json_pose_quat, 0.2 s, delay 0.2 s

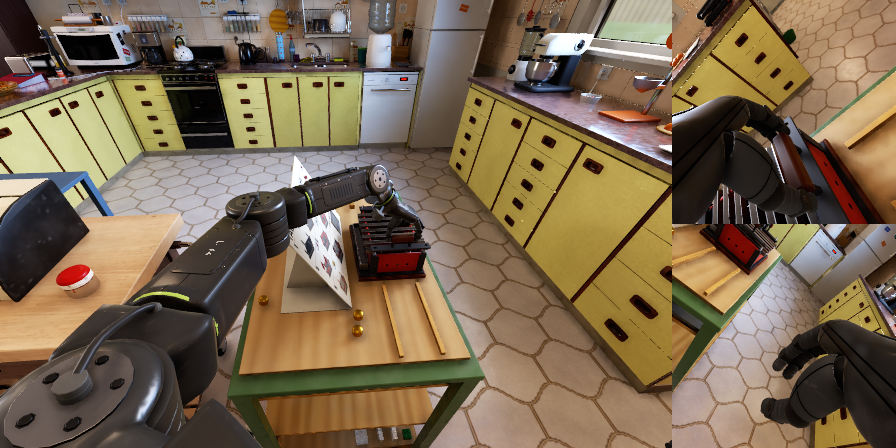R 432 -260 214, 9 6 -99, 81 57 11, 28, tips 12 19 104, 20 59 105, 5 60 105, -9 34 55, -18 32 50. L 679 231 170, 2 -3 -100, -64 76 -3, 60, tips 13 -2 104, 20 -74 105, 5 -75 105, -9 -36 47, -18 -35 43. Base. Head 36 38. Camera 124 50 656, 63 46 -62, 59 -81 0
{"right": {"position": [0.432, -0.260, 0.214], "rotation": [0.024, 0.461, 0.886, 0.048], "gripper": 0.028, "thumb": [0.012, 0.019, 0.104], "index": [0.020, 0.059, 0.105], "middle": [0.005, 0.060, 0.105], "ring": [-0.009, 0.034, 0.055], "little": [-0.018, 0.032, 0.050]}, "left": {"position": [0.679, 0.231, 0.170], "rotation": [0.004, -0.343, 0.939, -0.016], "gripper": 0.060, "thumb": [0.013, -0.002, 0.104], "index": [0.020, -0.074, 0.105], "middle": [0.005, -0.075, 0.105], "ring": [-0.009, -0.036, 0.047], "little": [-0.018, -0.035, 0.043]}, "base": [0.000, 0.000, 0.000], "head": [0.630, 0.667]}

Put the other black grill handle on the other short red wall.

{"right": {"little": [-0.018, 0.033, 0.049]}, "left": {"position": [0.681, 0.232, 0.166], "rotation": [0.000, -0.339, 0.941, -0.017], "gripper": 0.045, "thumb": [0.014, -0.015, 0.104], "index": [0.020, -0.067, 0.105], "middle": [0.005, -0.069, 0.105]}, "head": [0.627, 0.668]}
